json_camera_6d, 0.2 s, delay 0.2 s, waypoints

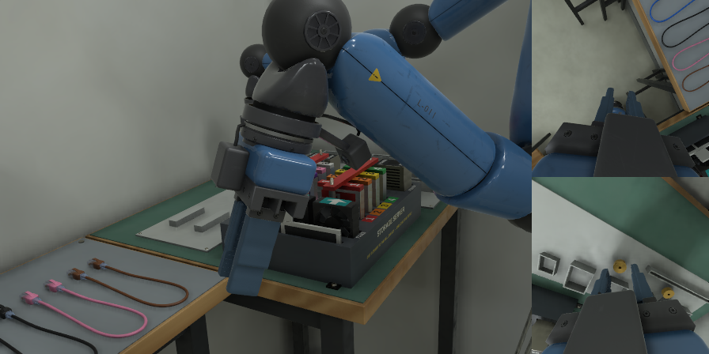R -1 -25 1159, 7 95 29, -11 -28 95, 38. L -24 88 486, -26 95 18, -29 -25 92, 25. Base. Camera 352, -7 -95 -29
{"right": {"position": [-0.001, -0.025, 1.159], "rotation": [-0.992, 0.097, -0.082, -0.107, -0.284, 0.953], "gripper": 0.038}, "left": {"position": [-0.024, 0.088, 0.486], "rotation": [-0.922, -0.188, -0.339, -0.288, -0.254, 0.924], "gripper": 0.025}, "base": [0.000, 0.000, 0.000]}

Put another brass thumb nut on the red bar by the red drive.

{"right": {"position": [-0.004, -0.006, 1.164], "rotation": [-0.992, 0.097, -0.082, -0.107, -0.283, 0.953], "gripper": 0.038}, "left": {"position": [-0.025, 0.089, 0.486], "rotation": [-0.919, -0.181, -0.350, -0.299, -0.257, 0.919], "gripper": 0.025}, "base": [0.000, 0.000, 0.000]}
